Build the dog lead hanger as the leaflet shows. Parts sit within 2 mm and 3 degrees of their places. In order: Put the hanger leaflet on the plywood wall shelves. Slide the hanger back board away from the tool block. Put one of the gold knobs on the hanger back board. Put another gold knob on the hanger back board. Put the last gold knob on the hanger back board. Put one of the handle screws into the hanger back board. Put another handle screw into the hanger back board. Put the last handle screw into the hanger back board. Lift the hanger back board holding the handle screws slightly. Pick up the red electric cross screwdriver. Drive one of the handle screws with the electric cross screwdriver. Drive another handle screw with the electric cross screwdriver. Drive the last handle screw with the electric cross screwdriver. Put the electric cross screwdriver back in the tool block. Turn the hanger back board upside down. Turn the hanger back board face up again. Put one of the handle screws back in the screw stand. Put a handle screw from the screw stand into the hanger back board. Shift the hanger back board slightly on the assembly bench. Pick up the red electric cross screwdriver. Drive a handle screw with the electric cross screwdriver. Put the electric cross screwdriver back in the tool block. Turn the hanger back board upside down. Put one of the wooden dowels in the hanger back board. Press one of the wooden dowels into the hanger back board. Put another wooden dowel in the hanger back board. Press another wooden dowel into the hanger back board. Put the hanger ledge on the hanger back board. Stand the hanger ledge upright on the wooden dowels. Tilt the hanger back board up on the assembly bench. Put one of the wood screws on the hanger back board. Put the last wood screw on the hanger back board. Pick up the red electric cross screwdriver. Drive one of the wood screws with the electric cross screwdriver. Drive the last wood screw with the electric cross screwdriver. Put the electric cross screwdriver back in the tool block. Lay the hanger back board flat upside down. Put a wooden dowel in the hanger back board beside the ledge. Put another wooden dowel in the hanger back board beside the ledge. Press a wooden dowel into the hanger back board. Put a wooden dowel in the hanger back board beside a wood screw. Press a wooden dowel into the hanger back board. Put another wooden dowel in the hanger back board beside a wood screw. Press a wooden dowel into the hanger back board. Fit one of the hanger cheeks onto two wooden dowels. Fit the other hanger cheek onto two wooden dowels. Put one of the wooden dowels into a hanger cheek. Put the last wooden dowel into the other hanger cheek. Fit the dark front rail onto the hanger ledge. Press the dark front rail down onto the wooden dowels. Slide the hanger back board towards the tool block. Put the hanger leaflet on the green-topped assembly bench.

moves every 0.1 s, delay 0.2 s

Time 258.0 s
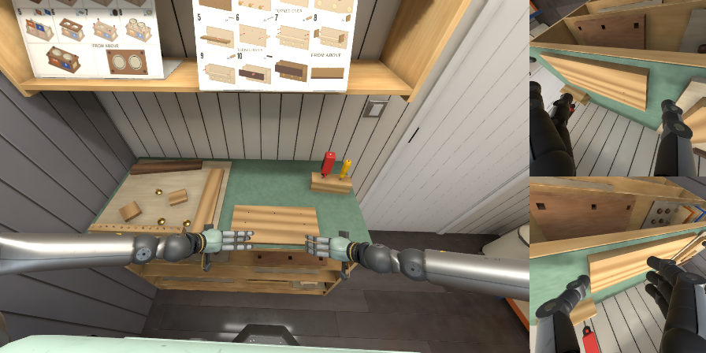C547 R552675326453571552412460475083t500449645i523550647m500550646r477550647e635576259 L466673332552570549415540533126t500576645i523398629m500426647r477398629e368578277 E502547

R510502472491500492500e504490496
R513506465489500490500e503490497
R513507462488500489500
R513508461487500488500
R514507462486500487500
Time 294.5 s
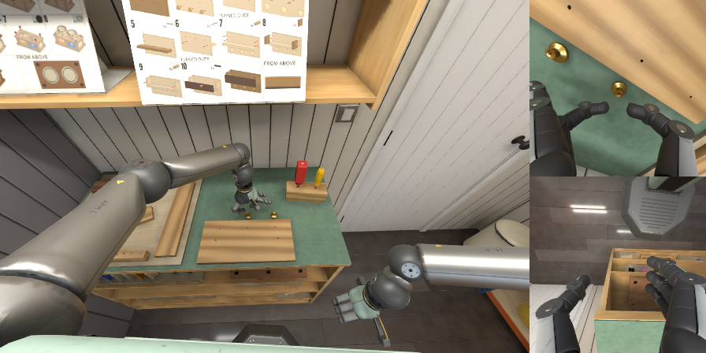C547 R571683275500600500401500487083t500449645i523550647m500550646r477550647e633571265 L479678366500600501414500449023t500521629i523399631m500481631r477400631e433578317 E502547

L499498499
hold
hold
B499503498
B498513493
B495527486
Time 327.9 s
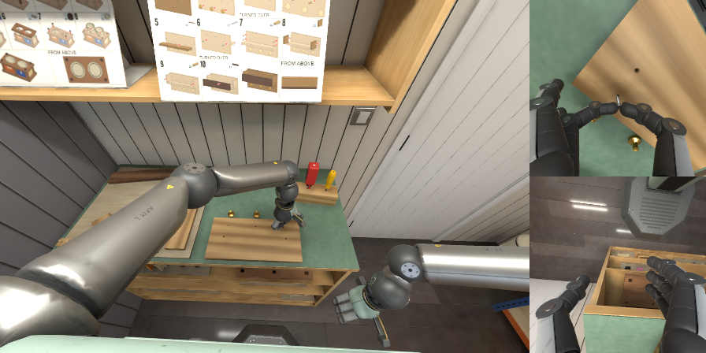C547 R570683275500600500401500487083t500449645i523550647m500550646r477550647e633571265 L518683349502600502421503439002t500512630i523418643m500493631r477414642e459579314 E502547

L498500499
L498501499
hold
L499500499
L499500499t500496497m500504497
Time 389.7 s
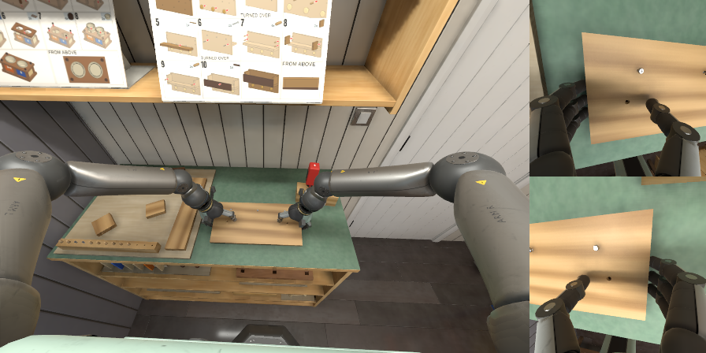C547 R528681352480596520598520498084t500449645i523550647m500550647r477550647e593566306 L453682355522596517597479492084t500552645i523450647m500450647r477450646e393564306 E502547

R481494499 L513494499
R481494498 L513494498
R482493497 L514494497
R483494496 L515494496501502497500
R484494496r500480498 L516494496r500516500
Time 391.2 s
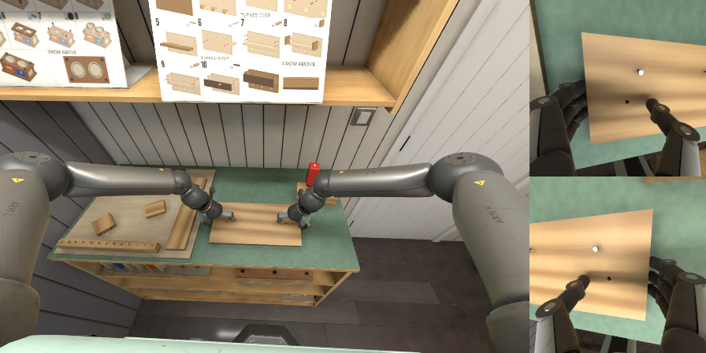C547 R527682351480596520598520498084t500449645i523550646m500550647r477550646e593566306 L452682355522596518597479492084t500552645i523450647m500450647r477450647e392564305 E502547

R490497499 L510498499
R494497499 L505498499e501499501
R499497499 L501498499i500518499r500515499
R503496499i500487500r500484500 L497498499i500515499m500514499
R505496499i500490500m500489500r500488500 L495497499i500511499m500511499r500509499
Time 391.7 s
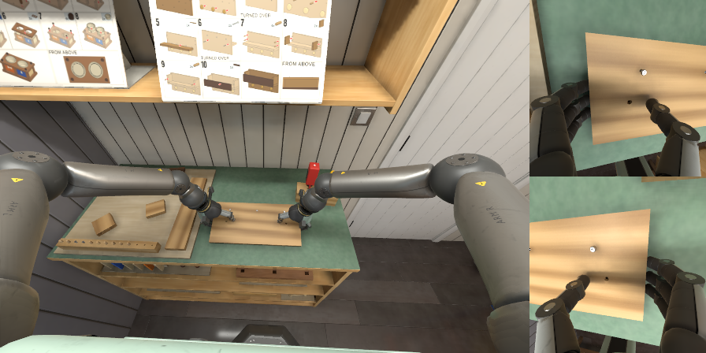C547 R528682351479596520598521499079t500449645i523546646m500546646r477545646e593566306 L451683355523596518597478491079t500552645i523455647m500455646r477455647e392563305 E502547

R506496499i500495500m500494500r500492500 L494497499i500507499m500506500r500505500
R504496499i500499500m500498500r500497500 L497497499i500503500m500501501r500500501
Ri500504501m500502500r500501500 Li500498501m500497501r500494501
Ri500511500m500510500r500505500 Li500495501m500490501r500489501
Ri500511500m500512500r500507500 Li500490501m500488500r500489500
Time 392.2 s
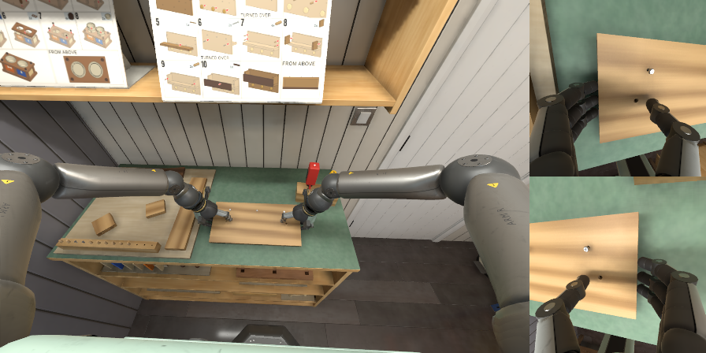C547 R531681352477595520597523500071t500448645i523537647m500536647r477536647e597566304 L448682355525595518597476490071t500552645i523464646m500463647r477462647e389563304 E502547

Ri500509500m500511500r500511500 Li500489500
Ri500505500r500510500 Lm500494499
R501499498 Li500495500
R502499498 Li500497500
hold
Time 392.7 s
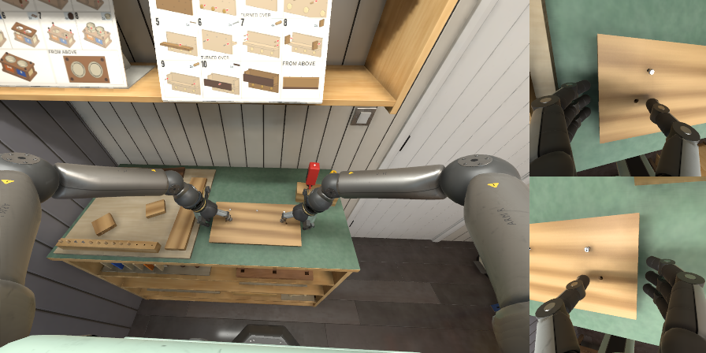C547 R531681351477595520597523500083t500448645i523549647m500549647r477547647e597566304 L448682355525595518597476490084t500552645i523452647m500451647r477451647e389563304 E502547

hold
R500487499t500503500m500499500 L500488499t500498500m500501500
R500475500500501500500t500506500i500497500m500496500r500496500 L499479498t500495500i500503500m500505500r500504500
R502472501500507501500t500506500i500496500m500495500e505482500 L498477494t500491500i500507500m500508500r500507500
R503477501500512502500t500504500m500495500r500496500e506489498 L498481488499500501500t500489500i500510500m500511501r500510500
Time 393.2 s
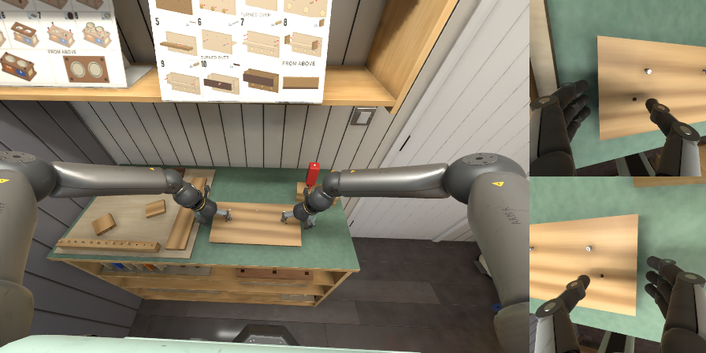C547 R531678351477595520597523500082t500449645i523550647m500549647r477549647e598564303 L448679355525595518597476490083t500551645i523450647m500450646r477451647e388562303 E502547

R504483503499516503500i500496500m500496500r500496500e506496497 L497489481498500502500i500511500m500511501r500511500e492496494
R504489505499518504500i500496500 L496497475498500503500t500494500i500511500m500512500r500512500e490505491
R504493505499518504500t500501500 L493505466498500503500t500495500i500512500m500512500r500512500e488506489
R503493504499518504500t500502500i500499500m500498500r500498500 L491505459497500504500t500493500i500512500m500512500r500512500e488501489
R504493504499519503500t500511499i500494499m500493499r500493499 L490507452496500505500t500490500i500512500m500512500r500512500
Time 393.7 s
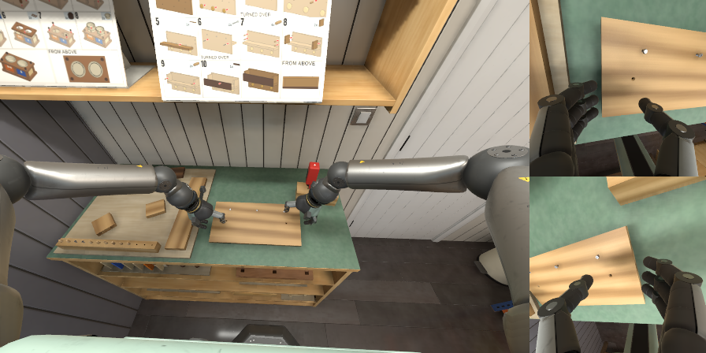C547 R533668354478594525592528474072t500454645i523544647m500544647r477544647e602559302 L446673346522596516597479491057t500540645i523464647m500466647r477465647e383558299 E502547

R504492504500519503500t500501500i500499500m500499500r500500499 L490507449497501505500t500488500i500512500m500512500r500512500
R504492504500518504500m500502500r500502500 L489508446496500506500t500487500i500512500m500506500r500511500e486509485
R504492504499518504500i500502500 L489507446496500506500t500487500i500506500m500506500r500506500e490512486
R504493504499519504500m500502500 L489507447496500506500m500502499r500501499
R504493504499518504500 L489507449496500506500t500489496i500507498m500509498r500507498
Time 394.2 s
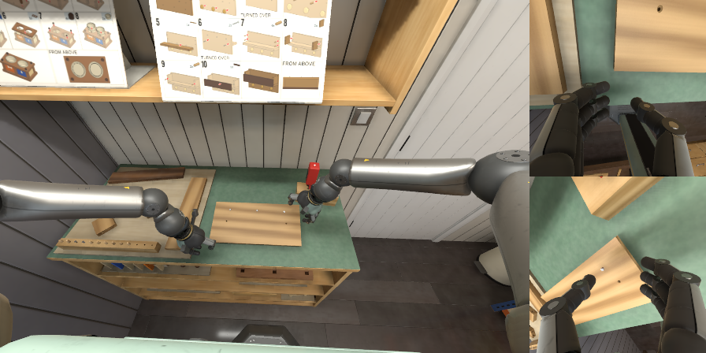C547 R535664357481593531576534444067t500457645i523542647m500542647r477542646e605560301 L440678320513599509599487492028t500527645i523481647m500481647r477482647e375561292 E502547

R504493505500518503500 L489508449496500505500t500498500i500503500m500502500r500502500e493512487
R504493505500518504500 L491508450496500505500t500497500i500502500m500501500e492515486
R503493504500518504500 L491507455497500504500t500489496i500505498m500504498r500504498e495511489
R504493504500519505500 L493505462498500503500t500500501i500499500m500499500r500499500e497506493
R503493504500518505500 L494503472498500503500t500501501m500499501e496508492
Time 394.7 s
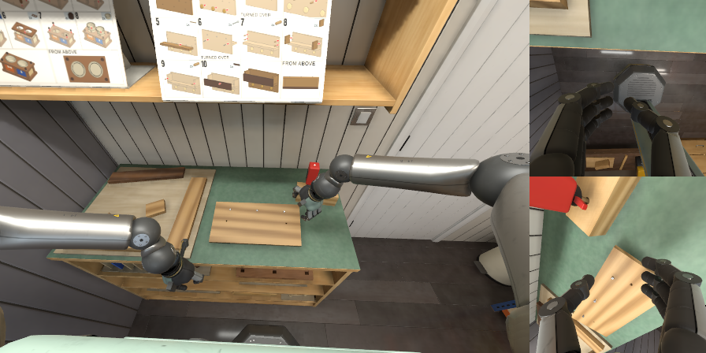C547 R537661360485592535553537424069t500456645i523543647m500543646r477543647e605561300 L434681295504600503600496492015t500518645i523486647m500485646r477486646e370567284 E502547

R504493504500518505500 L497502481t500504502i500497501e497510491
R503493504501518505500 L499501490499500501500e498506495
R503493503501518506500
R504493503501518506500
R504494503501517506500
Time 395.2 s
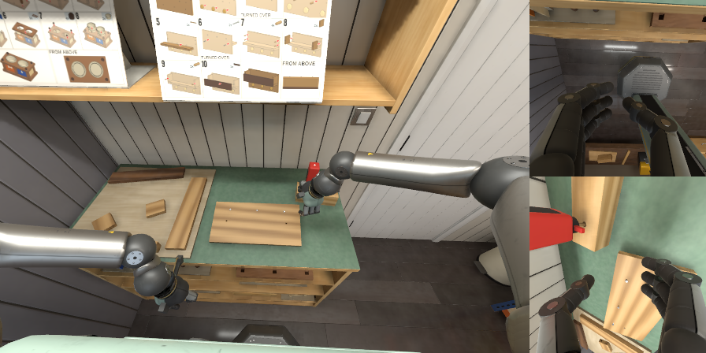C547 R539657363490591540516541410069t500456645i523543647m500543646r477543647e606562300 L431684282500600500600500493014t500516645i523485646m500485647r477485646e368571279 E502547

R504493504501517506500
R503493504502517506500
R503493503502518506500
R503494503501518507500
R504493504502518507500
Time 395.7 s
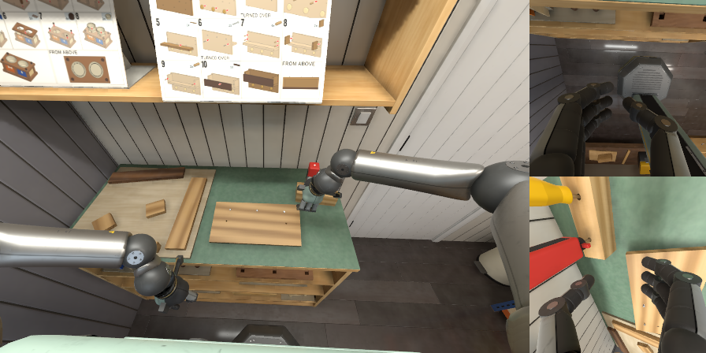C547 R541654365493589545482544412069t500456645i523543647m500543646r477543647e607564298 L431684282500600500600500493014t500516645i523485646m500485647r477485646e368571279 E502547

R504493504502517507500
R504493503502517507500
R504493504502517508500e500501500
R503493504503517508500e500501500
R503493504503517508500e499502500
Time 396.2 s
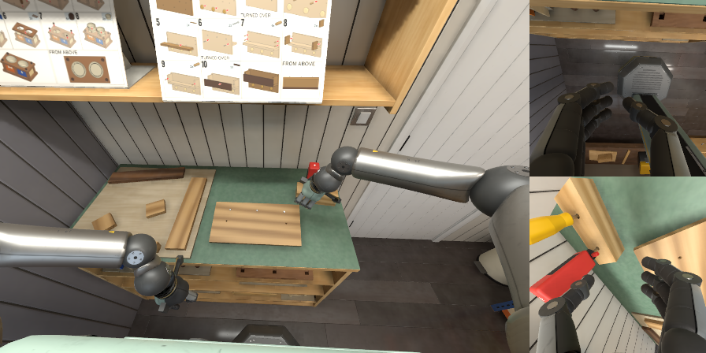C547 R543651368497587549452542423069t500456645i523543647m500543646r477543647e608566298 L431684282500600500600500493014t500516645i523485646m500485647r477485646e368571279 E502547

R504493504503516508500
R504493504503516508500 L500500499
R504492504503517509500
R504492504503516509500
R505492505503516509500
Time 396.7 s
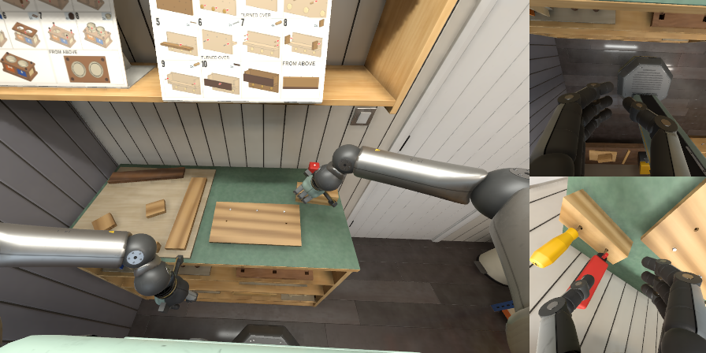C547 R545648371500584554425536445069t500456645i523543647m500543646r477543647e608567297 L431684282500600500600500493014t500516645i523485646m500485647r477485646e368571279 E502547

R504492505503516509500
R505492505504516509500
R504492504504516509500
R504492504503516509500
R504492505503516510500
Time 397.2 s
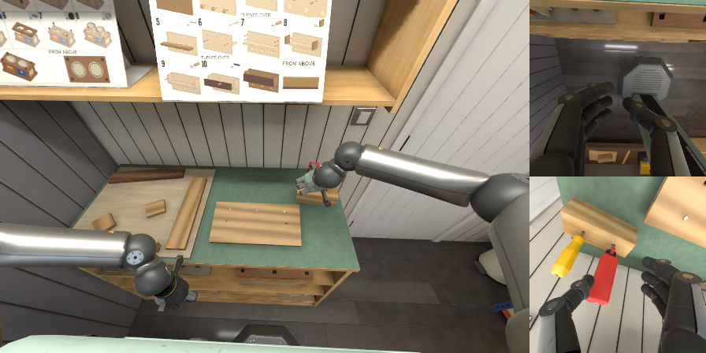C547 R547643374504580559406522476069t500456645i523543647m500543646r477543647e609569296 L431684282500600500600500493014t500516645i523485646m500485647r477485646e368571279 E502547

R504492505504516509500
R505493505504516509500
R504498508503514508500e495502503
R504504511502512507500
R503508512502507504500
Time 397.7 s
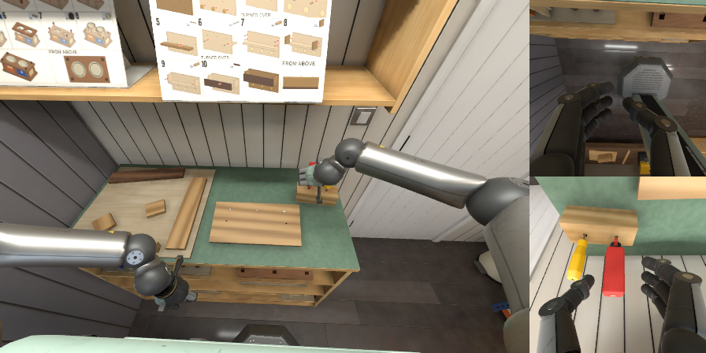C547 R549640377508578563400507503069t500456645i523543647m500543646r477543647e609572296 L431684282500600500600500493014t500516645i523485646m500485647r477485646e368571279 E502547

R503511511501503502500
R502507506
hold
hold
hold
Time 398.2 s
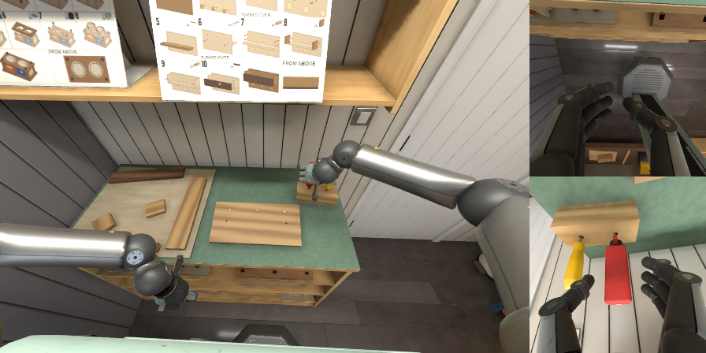C547 R551644383510577563401500516069t500456645i523543647m500543646r477543647e606574296 L431684282500600500600500493014t500516645i523485646m500485647r477485646e368571279 E502547

hold
hold
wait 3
R502508504t500503500i500496500m500496500r500497500
R504516510t500504500i500498500m500498500r500498500
R504520513t500518497i500491499m500491499r500490499
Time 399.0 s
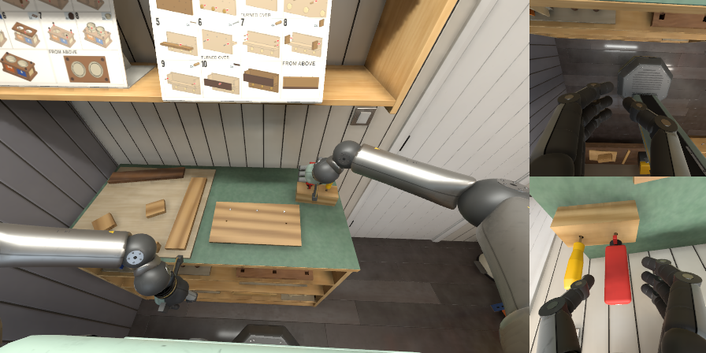C547 R551644383510577563401500515069t500456645i523543647m500543646r477543647e607574296 L431684282500600500600500493014t500516645i523485646m500485647r477485646e368571279 E502547

R503518513t500502500i500498500m500498500r500498500
R503515510t500507499i500495500m500495500r500495500
R503510507t500495501i500501501m500501501r500501501
R501505503501500499500i500501500r500501500
Rr500501500
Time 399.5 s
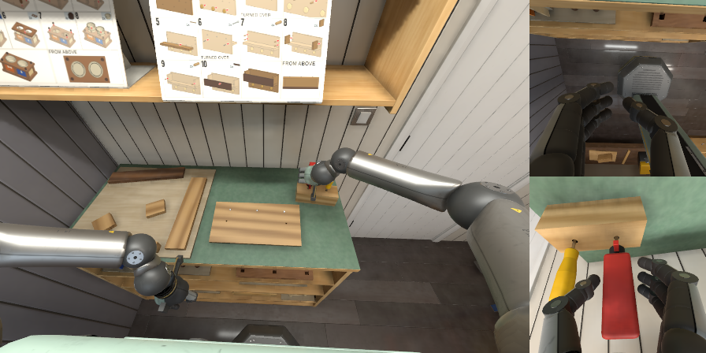C547 R552653389510577563401500515055t500464645i523537646m500537646r477537646e604577297 L431684282500600500600500493014t500516645i523485646m500485647r477485646e368571279 E502547

Ri500501500m500501500
hold
Rt500502500i500498500m500498500r500498500
Rt500505500i500495500m500495500r500495500
hold
R501499499t500505500i500495500m500495500r500495500
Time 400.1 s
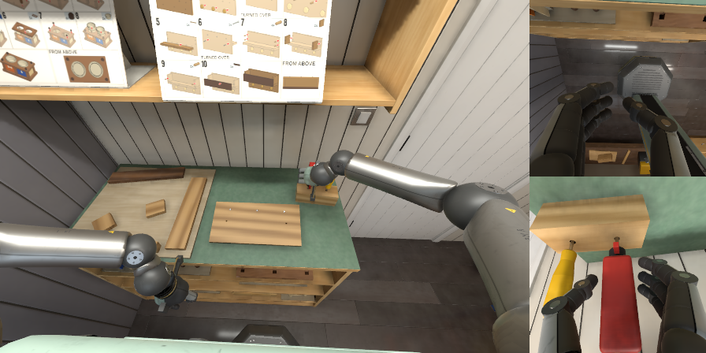C547 R552655391510576564401501515058t500461645i523537647m500537647r477537647e603578298 L431684282500600500600500493014t500516645i523485646m500485647r477485646e368571279 E502547

Rt500505500i500495500m500495500r500495500
Rt500505500i500495500m500494500r500495500
Rt500506500i500495500m500494500r500495500
Rt500506500i500495500m500494500r500495500
Rt500506500i500495500m500499500r500495500
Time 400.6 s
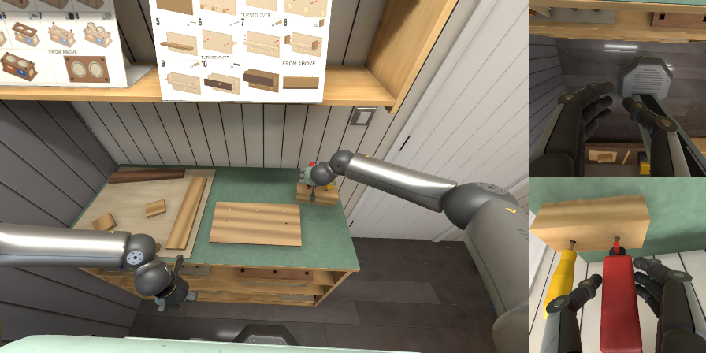C547 R553655391510576564401501515045t500468645i523531647m500530647r477531647e603578298 L431684282500600500600500493014t500516645i523485646m500485647r477485646e368571279 E502547

Rt500501500i500499500r500498500
Rt500517495i500492498m500490498r500492498
Rt500532486i500483495m500481494r500483495
Rt500542477i500476492m500475491r500476492
hold
R500497499t500541477i500475491m500474491r500476491
R500492499t500540478
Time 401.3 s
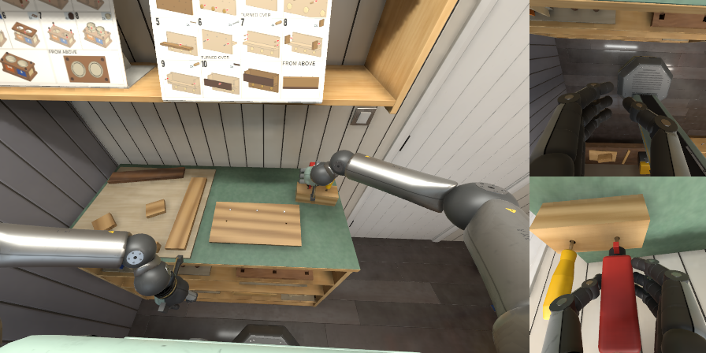C547 R553655391510576564401500515035t500474645i523527647m500527647r477526647e603578298 L431684282500600500600500493014t500516645i523485646m500485647r477485646e368571279 E502547

R500483499500500500500r500475491
R501473498e502487503
R500465498
R500461498
R500463498
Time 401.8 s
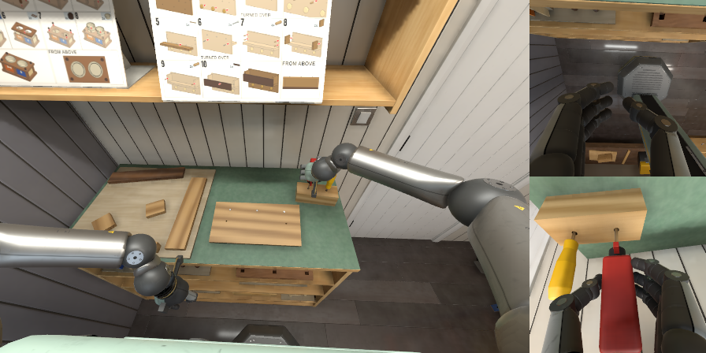C547 R552647390510577563401500515035t500474644i523527646m500527647r477526647e604575298 L431684282500600500600500493014t500516645i523485646m500485647r477485646e368571279 E502547

R501469499
R501479499
R501487499
hold
hold
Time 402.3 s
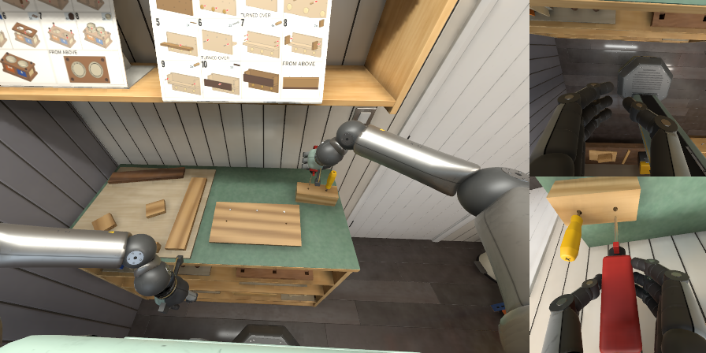C547 R553632391510577564401500515035t500474644i523527646m500527647r477526647e605569299 L431684282500600500600500493014t500516645i523485646m500485647r477485646e368571279 E502547

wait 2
L501498503500496499500
L502497508499491498500
L503497512498487497500
L503497515498485497500
L504496517498483497500
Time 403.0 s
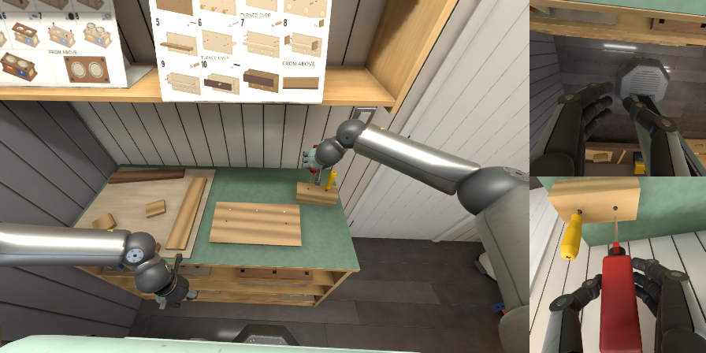C547 R552632391510577563401501515035t500474644i523527646m500527647r477526647e605568299 L431683284502600499600498499014t500516645i523485646m500485647r477485646e368570279 E502547

L504495518498482496500
L504495517498482496500
L504496517498482496500
L504496517498481496500
L503496517498482496500
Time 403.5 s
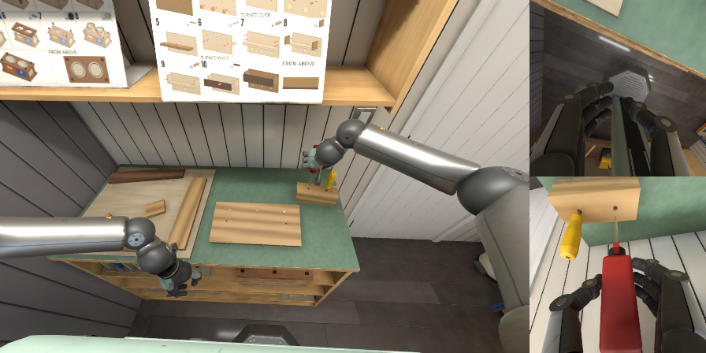C547 R552632390510577563401500515035t500474644i523527646m500527647r477526647e604568299 L433682292508600497596493527014t500516645i523485646m500485647r477485646e367569279 E502547

L504496517498482496500
L504496517498482496500
L504496517498482496500
L504495517498481496500
L504495517498482496500e502498504
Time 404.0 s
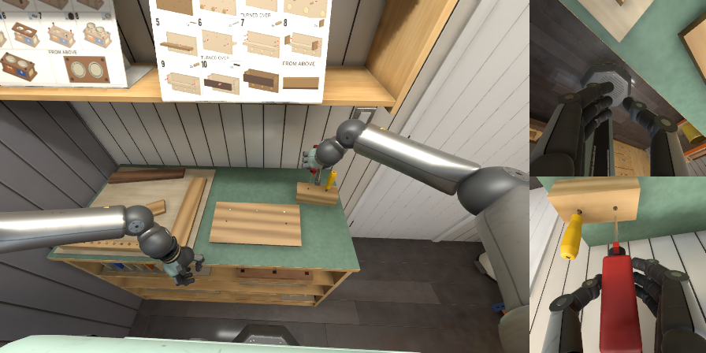C547 R552632390510577563401501515035t500474644i523527646m500527647r477526647e605568299 L435680302517599497581488558014t500516645i523485646m500485647r477485646e367568278 E502547

L503496516497483496500
L503496516496482496500
L504496515496482496500
L504496516496482496500
L504496515495483496500
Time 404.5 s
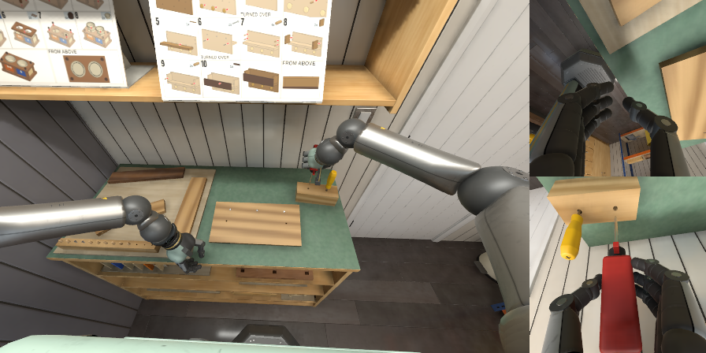C547 R552632390510577563401501515035t500474644i523527646m500527647r477526647e605568299 L437678312525597499555487582014t500516645i523485646m500485647r477485646e367567279 E502547

L503496515495483496500
L503496515495483496500
L504497515494483496500
L504496515494483496500
L504496514494483496500
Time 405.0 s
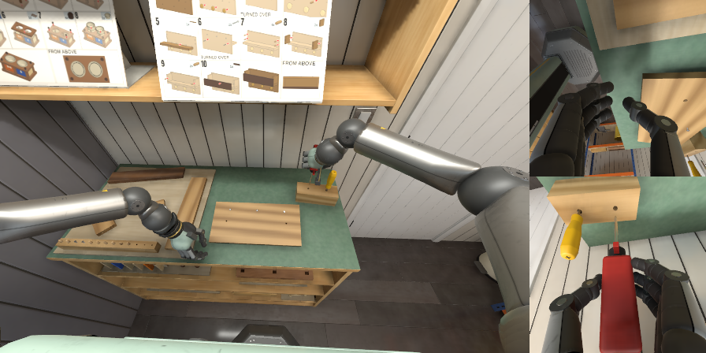C547 R552632390510577563401500515035t500474644i523527646m500527647r477526647e605568299 L439676321532595500524492597014t500516645i523485646m500485647r477485646e368568280 E502547

R499498498 L503496515493483495500
R490499496500498500500 L503496514493483495500
R479500493500495500500 L504496515493483496500
R467500489499492500500e487500508 L504496515492484496500e507501509
R460500487499491500500e482499510 L503496515492484496500
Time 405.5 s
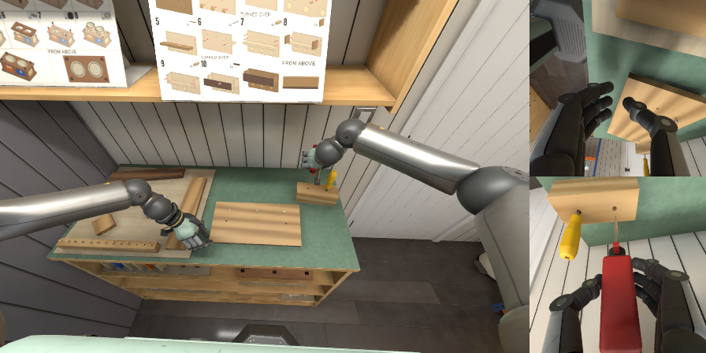C547 R551632390510577563401500514035t500474644i523527646m500527647r477526647e604568299 L441674330541591500489505599014t500516645i523485646m500485647r477485646e369570282 E502547

R453501485499490500500e480501511 L503496516492483496500
R452502484499489500500 L503497515492484496500
R450501484499488500500 L504496515492485496500
R451501485499488500500 L504496516491485496500
R451501484500487500500 L504496517490484496500
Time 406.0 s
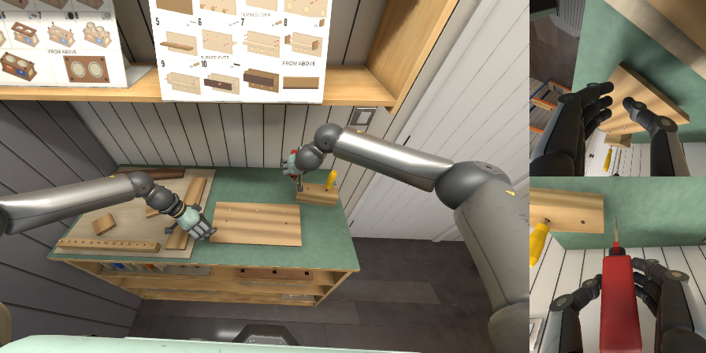C547 R531633385500578563400501499035t500474644i523527646m500527647r477526647e596569304 L443673338547588500463520591014t500516645i523485646m500485647r477485646e372571285 E502547

R451502484500487500500 L504496517490484496500
R450501484501487501500e474501508 L505495518490485496500
R450501485501487501500 L505495518490485496500
R450501484501487500500 L505495518489485496500
R451501484501488500500 L505495518489485496500
